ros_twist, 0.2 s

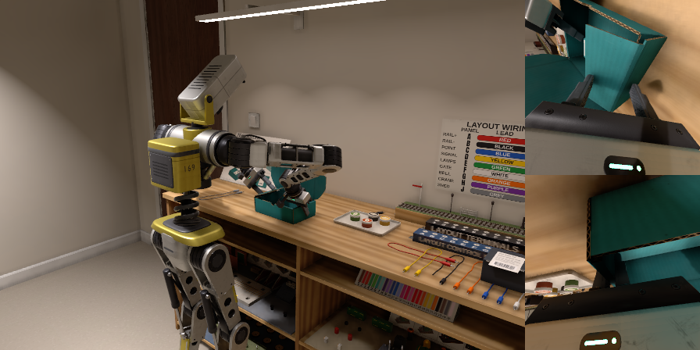R 471 -169 34, 54 -2 -84, 4 100 0, 9. L 475 52 79, 23 -71 -66, 2 68 -73, 66. Base. Camera -851 -1157 647, 70 66 -26, 68 -73 -1

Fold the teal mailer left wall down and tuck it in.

right_twist: {linear: {x: 0.000, y: 0.000, z: 0.000}, angular: {x: 0.00, y: 0.00, z: 0.00}}
right_gripper: {position: 0.006}
left_twist: {linear: {x: 0.000, y: 0.010, z: -0.033}, angular: {x: 0.40, y: -0.04, z: 0.00}}
left_gripper: {position: 0.050}
cmd_vel: {linear: {x: 0.000, y: 0.000}, angular: {z: 0.00}}
